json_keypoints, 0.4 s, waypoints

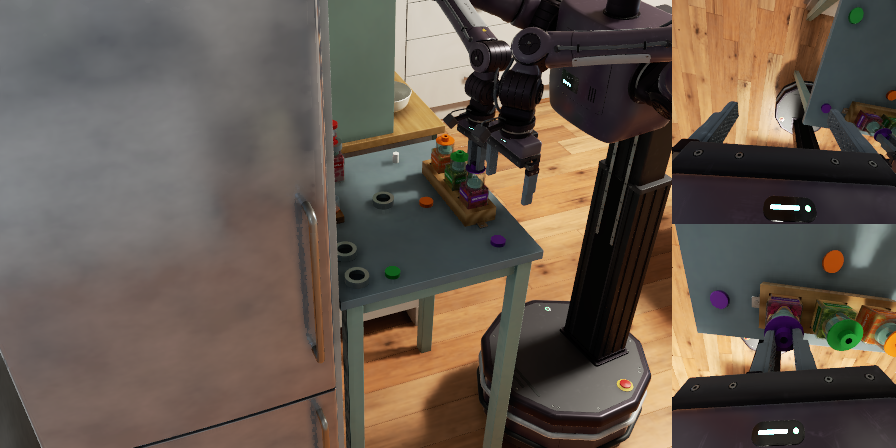R 346 -91 1027, -1 0 -100, 10 -99 0, 20. L 489 217 1194, 0 0 -100, 0 -100 0, 110. Base. Camera 1314 1222 2058, -32 -73 -60, -91 42 -3
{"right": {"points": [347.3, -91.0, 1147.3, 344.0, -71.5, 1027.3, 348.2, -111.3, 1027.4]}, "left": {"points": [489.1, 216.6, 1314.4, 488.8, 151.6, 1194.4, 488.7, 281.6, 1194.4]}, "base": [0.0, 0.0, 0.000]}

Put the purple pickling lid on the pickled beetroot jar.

{"right": {"points": [345.6, -91.6, 1143.9, 343.2, -81.8, 1023.9, 345.2, -101.7, 1023.9]}, "left": {"points": [488.3, 216.8, 1314.6, 488.0, 151.7, 1194.7, 487.9, 281.7, 1194.6]}, "base": [0.0, -0.2, 0.000]}
